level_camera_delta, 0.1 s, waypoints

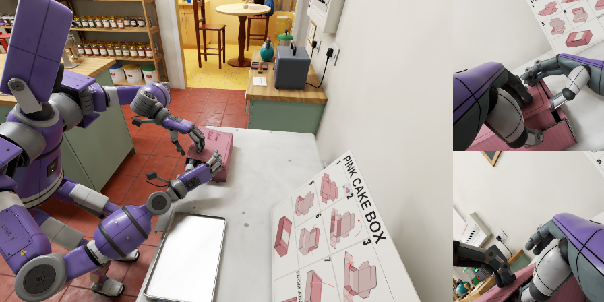R -74 501 589, 17 8 98, 94 -32 -14, 63, tips 13 7 124, 21 85 125, 4 85 125, -12 87 122. L -129 500 615, 27 94 -21, -94 30 13, 47, tips 15 -17 124, 21 -78 125, 4 -80 125, -12 -79 122. Base. Camera 593, 0 63 78, 100 0 0

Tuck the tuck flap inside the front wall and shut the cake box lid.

R500500480501500503497t503501500i500501500m500501500r499501500 L496498500506499513517t500509500i500492500m500492500r500492500 B500500500
